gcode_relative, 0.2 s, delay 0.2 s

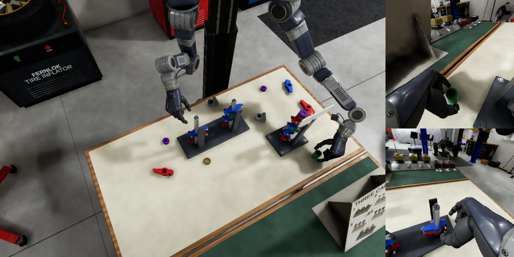R 384 -240 200, 17 44 -88, 94 -35 0, 33, tips 15 14 124, 15 80 126, 6 43 74, -10 40 66, -21 39 60. L 580 358 33, -9 -46 -88, -98 19 0, 30, tips 15 -16 125, 15 -78 126, 6 -44 74, -10 -40 66, -22 -39 60. Base. Camera 962 -271 1094, -49 5 -87, 13 99 -2

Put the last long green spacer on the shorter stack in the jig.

T2 G91 G1 X0.4 Y-0.1 Z-0.1 A0.0 B0.0 C0.0 S27.9
T2 M100 (thumb) 0.0 -2.5 0.0
T2 M100 (index) 0.5 1.7 0.0
